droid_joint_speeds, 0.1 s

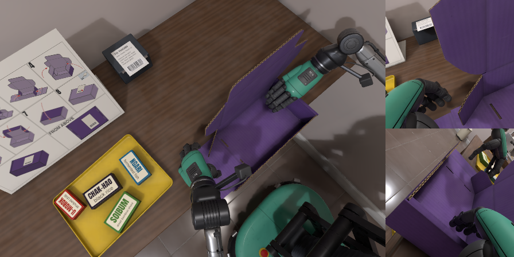R joints 24 28 -6 91 65 -90 -77, 492 -230 797, 14 0 -99, 7 100 1, 95, tips 15 -8 124, 21 102 125, 4 102 125, -12 103 122, -28 101 104. L joints 28 34 -33 105 36 -61 41, 526 95 816, -4 -38 -93, -100 7 1, 80, tips 15 1 124, 21 -94 125, 4 -94 125, -13 -94 121, -27 -93 108. Torso joints 247. Base. Camera 462 184 1449, 24 -19 -95, -69 -72 -3

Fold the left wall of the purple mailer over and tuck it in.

[-0.19, 0.06, 0.14, 0.19, 0.00, 0.06, 0.13, 0.00, 0.000, 0.000, 0.000, 0.000, 0.000, 0.000, 0.000, 0.000, 0.000, 0.000, 0.000, 0.000, 0.000, 0.000, 0.000, 0.15, -0.11, -0.08, -0.16, 0.09, -0.02, -0.15, 0.16, 0.000, 0.000, 0.000, 0.000, 0.000, 0.000, 0.000, 0.000, 0.000, 0.000, 0.000, 0.000, 0.000, 0.000, 0.000, 0.000, 0.000, -0.040, 0.16]
